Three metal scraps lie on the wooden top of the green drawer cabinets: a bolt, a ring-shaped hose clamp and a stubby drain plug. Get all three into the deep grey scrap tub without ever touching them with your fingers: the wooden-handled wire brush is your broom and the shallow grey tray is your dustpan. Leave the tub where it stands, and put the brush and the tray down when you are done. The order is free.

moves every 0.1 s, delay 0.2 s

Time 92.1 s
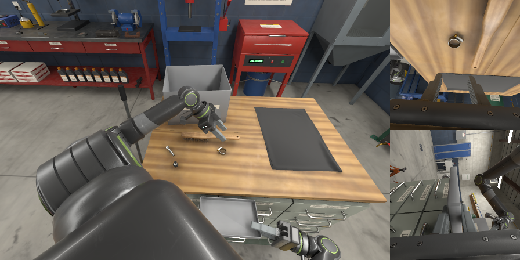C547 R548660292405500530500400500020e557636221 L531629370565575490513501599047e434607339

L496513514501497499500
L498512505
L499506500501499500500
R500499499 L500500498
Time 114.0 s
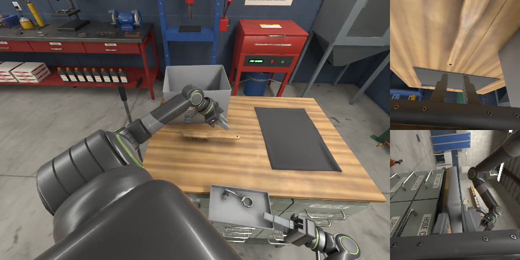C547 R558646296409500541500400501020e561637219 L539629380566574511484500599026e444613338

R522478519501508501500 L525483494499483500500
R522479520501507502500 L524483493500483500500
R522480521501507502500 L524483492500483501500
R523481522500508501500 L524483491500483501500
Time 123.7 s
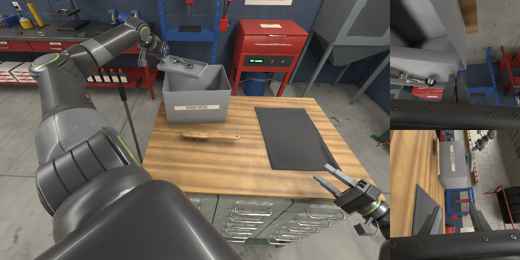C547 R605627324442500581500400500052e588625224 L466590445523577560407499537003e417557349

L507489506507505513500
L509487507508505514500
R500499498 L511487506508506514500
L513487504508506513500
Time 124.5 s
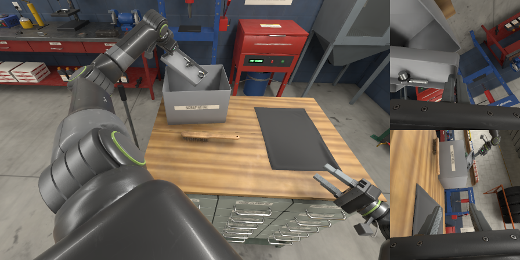C547 R605627324442500581500400500052e588625224 L474582452503568573424454546003e431570356

L519489497510506512500
L520489495510506512500
L520490494510506512500
L521490493510506512500
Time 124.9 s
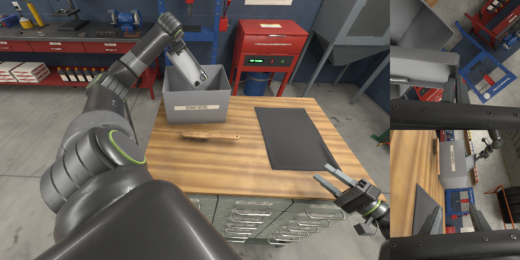C547 R605627324442500581500400500052e587625224 L482577452497556583441432544003e438576357

L521491491511506512500
L522493489511506512500
L522494487511506512500
L522495486512506511500
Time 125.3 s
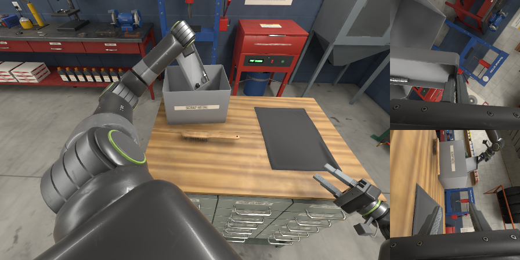C547 R605627324442500581500400500052e587626224 L491574449494541591460416536003e444585357

L522496485512506511500
L521497483512506511500
L521498482513506511500
L521500481513506510500
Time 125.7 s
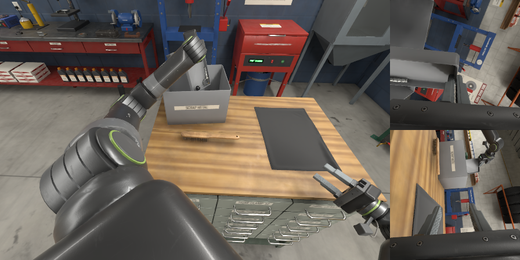C547 R605627324442500581500400500052e587626224 L501573444497524597479405522002e449595353

L520502480513506510500
L519502479513506510500
L518503477514505510500
L516505476514505509500
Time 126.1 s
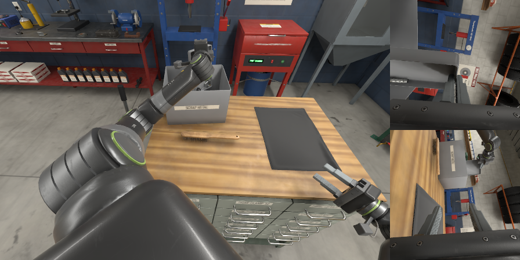C547 R605627324442500581500400500052e587626224 L511574436504504600497400504002e452606347

L516507476514506509500
L515508476514506509500
L513509476514506509500
L512510475515506509500
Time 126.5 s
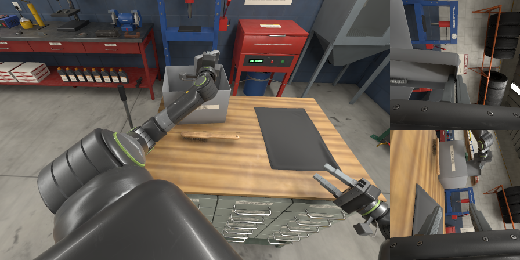C547 R605627324442500581500400500052e587626224 L518577427513484598511402483002e453617337

L511511475515506508500
L508512477514506507500
L506512480513505506500
L504509485510503505500
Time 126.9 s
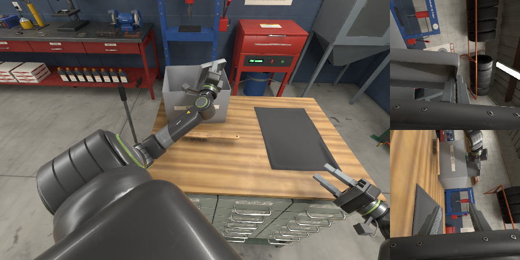C547 R605627324442500581500400500052e587625224 L523582417525465591520410460002e452625327

L503505490506502503500
L502501494503501502500
hold
hold
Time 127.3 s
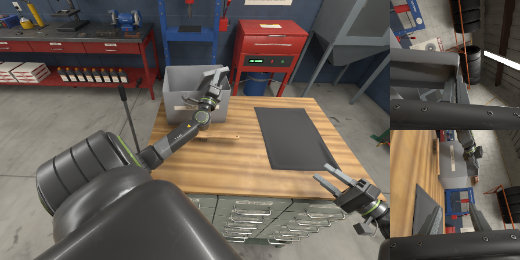C547 R605627324442500581500400500052e587625225 L525586412531457584523417449002e451628322

L499498498501500500500
hold
hold
hold
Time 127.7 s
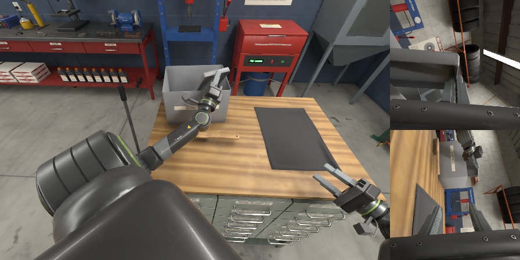C547 R605627324442500581500400500052e587625225 L525587411532456584524418448002e450628322

hold
L500498498501500501500
hold
hold
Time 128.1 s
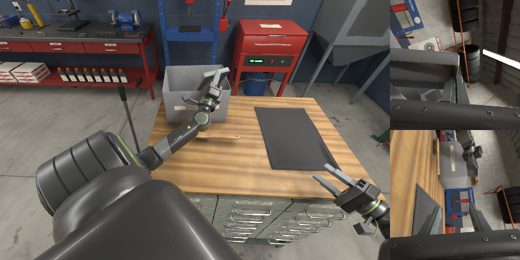C547 R605627324442500581500400500052e587625225 L525587412532456584524418448002e450628322

L495485496500500498500
L490470494499499497500
L486458492499498495500
L484451489498497492500
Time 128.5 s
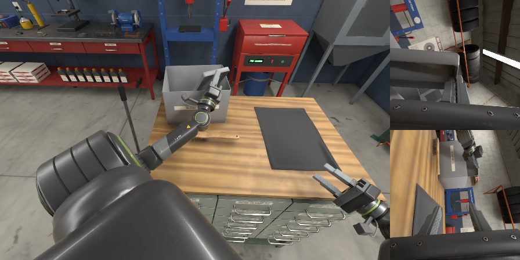C547 R605627324442500581500400500052e587625224 L524583411531456584523417449002e448626325

L483450486497496489500
L483454483496495486500
L485463482495494485500
L487471483495494484500
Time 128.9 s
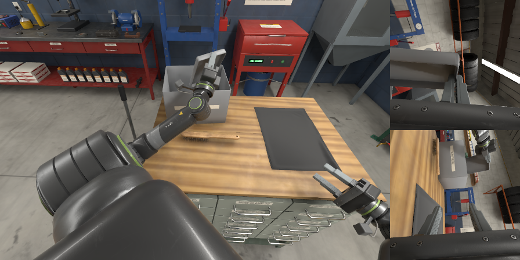C547 R605627324442500581500400500052e588625224 L517563406521458588514412454002e446619333

L490479483495495482500
L492486484495495482500
L493491484495495483500
L494495484495495483500
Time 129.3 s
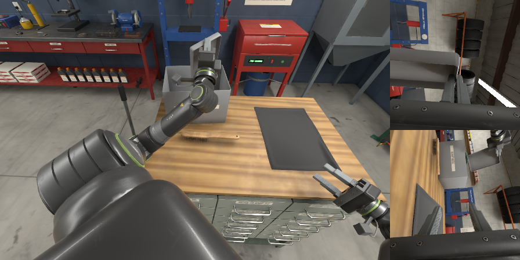C547 R605627324442500581500400500052e587625225 L512552400503463593494407463002e457619336

L495499484495495483500
L496502484495496483500
L497505484495497483500
L498508485495496483500
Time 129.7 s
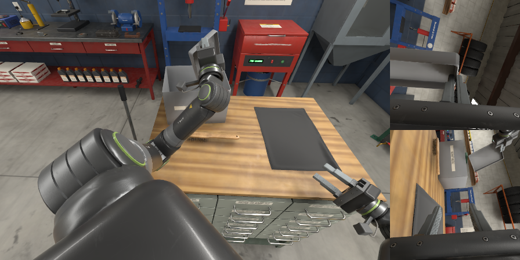C547 R605627324442500581500400500052e587625225 L509551393488473595473408470002e472623333

L499511485494496483500
L501512484494497483500
L501515484494498483500
L502517484494498482500
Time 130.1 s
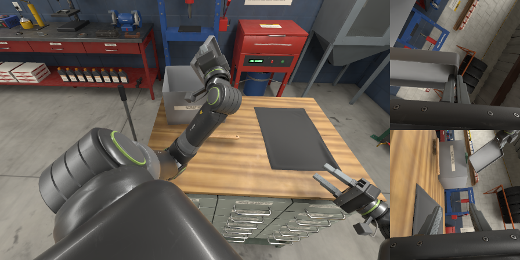C547 R605627324442500581500400500052e587626225 L509556387478486596451416477002e486626326

L502519485493498483500
L503522485493499483500
L504524484493499483500
L504526484492500484500
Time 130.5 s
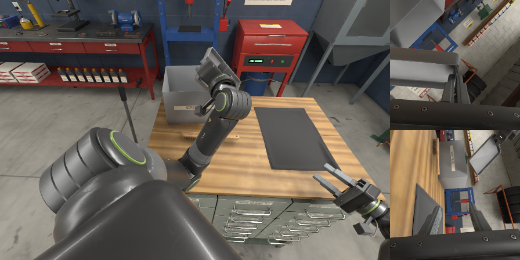C547 R605627324442500581500400500052e587626225 L510565381473503596431430483002e495629316

L506529484491500484500
L507531483491501484500
L507533483491501484500
L508535483490502484500
